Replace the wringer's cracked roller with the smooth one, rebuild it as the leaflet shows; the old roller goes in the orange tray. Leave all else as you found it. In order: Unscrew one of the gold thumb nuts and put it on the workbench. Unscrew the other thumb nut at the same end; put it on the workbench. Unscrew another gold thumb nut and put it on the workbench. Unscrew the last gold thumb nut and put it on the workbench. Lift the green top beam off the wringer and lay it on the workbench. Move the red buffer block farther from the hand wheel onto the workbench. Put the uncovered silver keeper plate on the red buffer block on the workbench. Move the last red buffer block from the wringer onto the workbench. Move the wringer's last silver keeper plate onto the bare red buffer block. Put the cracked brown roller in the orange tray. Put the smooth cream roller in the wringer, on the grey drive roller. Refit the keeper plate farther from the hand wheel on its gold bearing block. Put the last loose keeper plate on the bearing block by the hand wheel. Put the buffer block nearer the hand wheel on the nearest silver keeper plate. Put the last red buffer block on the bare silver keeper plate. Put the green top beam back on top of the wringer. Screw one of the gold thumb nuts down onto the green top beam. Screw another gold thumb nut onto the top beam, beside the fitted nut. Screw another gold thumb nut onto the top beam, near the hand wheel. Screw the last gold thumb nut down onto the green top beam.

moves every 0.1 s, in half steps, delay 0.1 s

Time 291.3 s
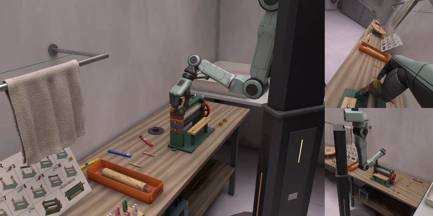C523 R518662618500600500423500436013t520534649i521579650m508552590r487549580e604624590

Rt500501500i500499500
Rt501509498i501491498m500500498r500500499
Rt502517495i502484495m500499496r500500496
Rt502522493i503479493
R500500500500520500500i503479493m500500496r500500496
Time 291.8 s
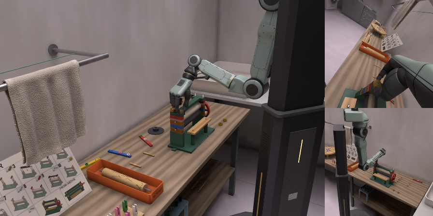C523 R518662617500600500423500436009t520536649i521576650m508552586r487549576e605624590

R500500500500554500500t502523492i503477492m500500496r500500497
R500498500500574500500m500500496r500500497
R499498502500574500500t504525491i504476491m500500496r500501497
R499498504501568503500t504526491i505473490m500500496r500501497
R500498506501562503500t505528490i505471489m500500496r500501497
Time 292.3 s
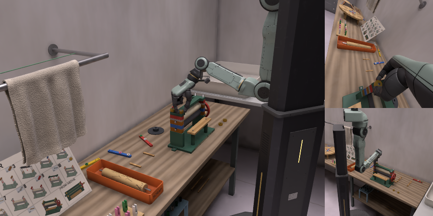C523 R518662617501600499401501485007t519538648i522576650m508552580r487549572e615624582

R500498506502540501500m500501497r500501497
hold
Rm500502498r500501498
hold
Rt506521493i498478491
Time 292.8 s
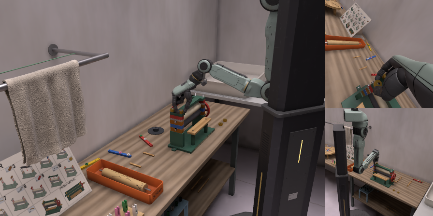C523 R518662617500600500400500508006t517538648i527574650m508554576r487551567e621624579

R501500504t502507498i499493498m500499501r500500501
Rt500500499i501500500
Rt501500500i501500500
Rt500499500i501500500
Ri501500500
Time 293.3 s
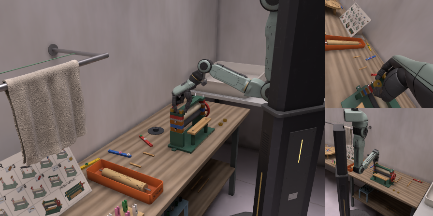C523 R518662617500600500400500508010t518536648i527577650m508553577r487551568e621624579

Rt499498500i500502500
Rt500492500i498507500m500499504r500498503
Rt501489500i495512499m500500507r500499506
R500500500t502489500i495513499m500499508r500499507
R500496500i495507500m500500507r500499507
R500472500i497502500m500500505r500499505
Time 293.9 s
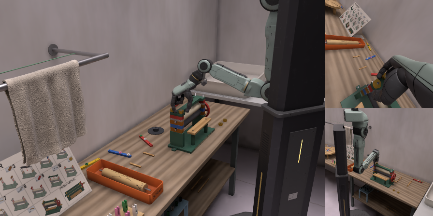C523 R518662618500600500400500508026t518525648i523589650m508552583r487550574e621624579

R501452503m500500504
R516458516500504500500
R534474535500510500500r500500501
R559488561500516500500
R578496582500522500500
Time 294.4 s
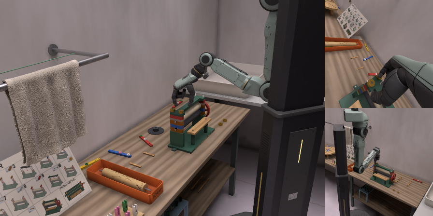C523 R523653623499600500401499513030t519522648i520591650m508552590r487549579e621624578

R585500591501526498500
R585502591501528498500
R584502593501532498500
R588502594501534498500
R591502597501536498500
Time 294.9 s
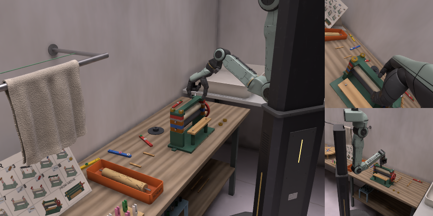C523 R543653645499600499407499536030t519522648i520591650m508552590r487549580e621624573

R592504600501538496500
R592510600501540496500
R592520600501540496500
R589536598503540497500
R586550593503540499500
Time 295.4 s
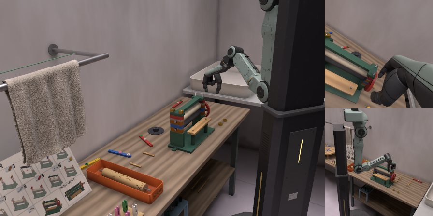C523 R568655672499600499425500566030t519522648i520591650m508552590r487549580e616624578

R579568584501540498500
R571586577501538496500
R558604565503536497500
R548616551503536497500
R534624535503532499500
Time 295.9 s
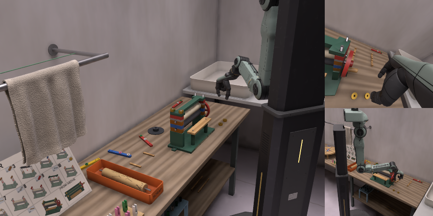C523 R589675694499600499453501588030t519522648i520591650m508552590r487549580e614624585

R521626524503528499500
R512616515503524497500
R506600508503518497500
R501568503504512499500
R498528499
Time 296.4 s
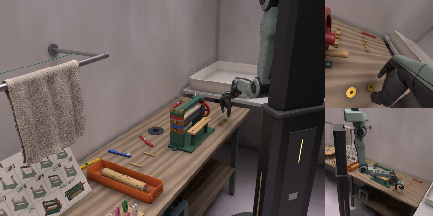C523 R595709700500600499477501597030t519522648i520591650m508552590r487549580e614624592

hold
hold
R500504500
R498514499t500503500i499497500
R498524499t500504500i499496500
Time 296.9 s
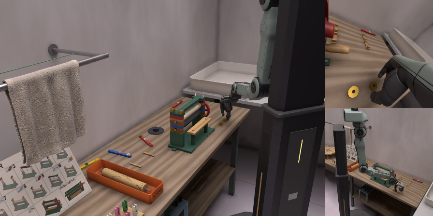C523 R595711700500600500479500598030t519522648i520591650m508552590r487549580e614624591

R499526497i500496500
R501520498t500501500
R500510500t501505499i501495499m500500498r500500498
Rt500501500i500498500m499501500r500499500
Ri500499500r500499500
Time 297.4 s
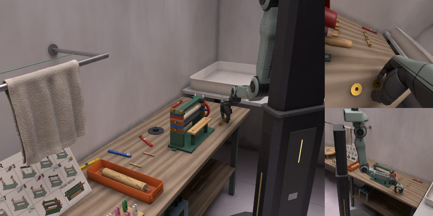C523 R594716700500600500478500598021t520528648i520585649m508552588r487549579e613624593

Rt500503500i500496500m500500499r500500499
Rt500501500i500498500m500500501r500501500
Rt500504500i500496500m500500501
Rt500506501i501494501r500500501
Rt500509500i500496500
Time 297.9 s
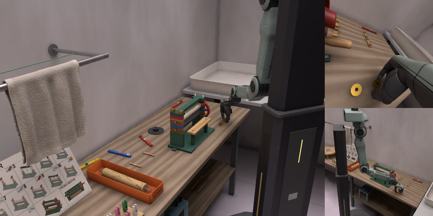C523 R594716700500600500478500598016t520531648i520581650m508552589r487549579e613624593

Rt500503500i500495500
Rt500504500i500496500
Rt500503499i501494499m500500499
Rt501510497i502490497m500500496r500500497
R500494500t501514495i502486495r500500496
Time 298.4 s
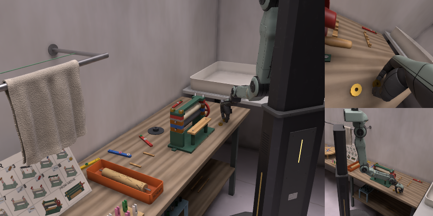C523 R594716700500600500478500598010t520535649i521576650m508552589r487548579e613624593

R498464499t501514496m500500496
R498430499t502515496i502486496m500500496r500500497
R493402495498498499500m500500496r500500497
R487384495m500500496r500500497
R477376492500496500500m500500496r500501497
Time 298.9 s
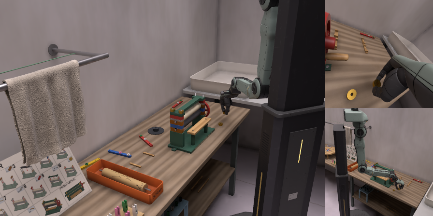C523 R593699700500600500478500598009t520536648i521576650m508553582r487549573e614624588

R468376489
R453382484498496499500m500500497r500501497
R435388480
R421402473497496501500m500501498r500501497
R407416468
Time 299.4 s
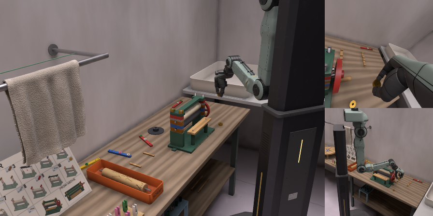C523 R581667695501600501475499597009t520536648i521576650m508553577r487550569e614624585

R394436463497496501500
R385454460
R387470461500496500500
R395484466
R423504473
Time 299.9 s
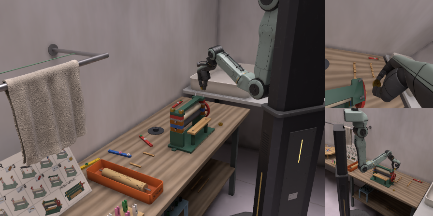C523 R552653685501600501472499596009t520536648i521576650m508554576r487551568e611624589

R453518484
R479518493
hold
R500500500499498502500
hold
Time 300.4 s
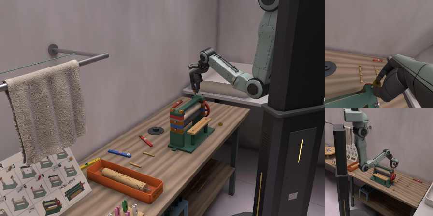C523 R543656682500600500472500596009t520536648i521576650m508554576r487551568e608624590

hold
R500502500
R502506501
R503508499
R501506498
R500504500
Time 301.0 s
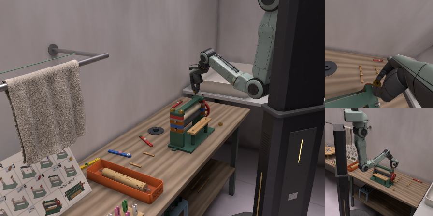C523 R543657682500600500471500596009t520536648i521576650m508554576r487551568e608624590

R499504504
R499504502
R500504500
R501502498
hold
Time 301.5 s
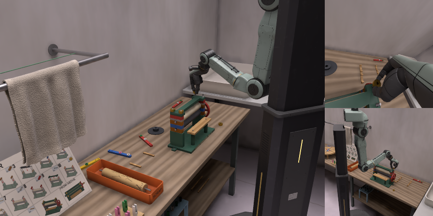C523 R543658682500600500471500596009t520536648i521576650m508554576r487551568e608624590

hold
hold
R500506500
R500514500
R500512500
R500506500500504500500
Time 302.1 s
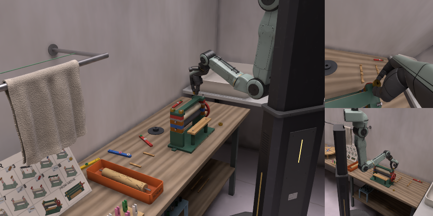C523 R543660682500600500471500596009t520536648i521576650m508554576r487551568e609624590

R500504500500526500500
R500502500500550500500
R500500500500548500500
R500500500500524500500
hold
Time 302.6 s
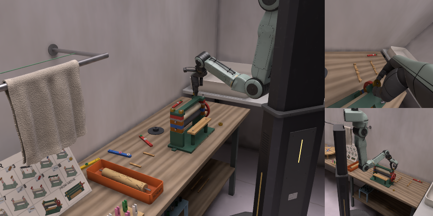C523 R543661682500600500499500600009t519536648i521576650m508554576r487551568e606624591

hold
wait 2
Rt502507498i501493498r500501500
Rt501500500i500499500r500500501
Rt500499500i500501500r500499500
hold
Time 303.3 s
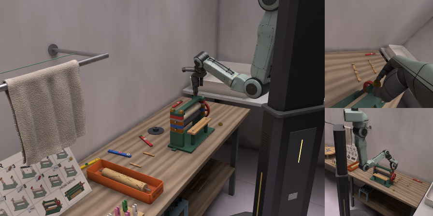C523 R543661682500600500501500600012t519534648i521577650m508554576r487551568e606624591

Rt500499500i500501500r500500499
Ri500501500
Rt500495500i499505500m500500501r500500501
Rt500495500i499506500m500499506r500499506
Ri499504500m500500507r500497507
Rm500500507r500498507
R498498493m500500503r500500506
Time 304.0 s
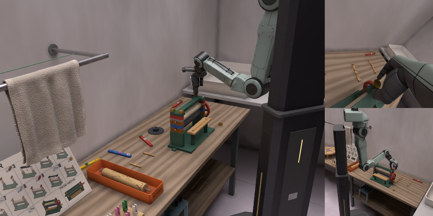C523 R543661682500600500501500600020t519529648i520584650m508553583r487548575e606624591

R498498480m500500503r500501505
R512498472m500500503
R531498471
R530500462m500500502
R507500454i500492499m500500502
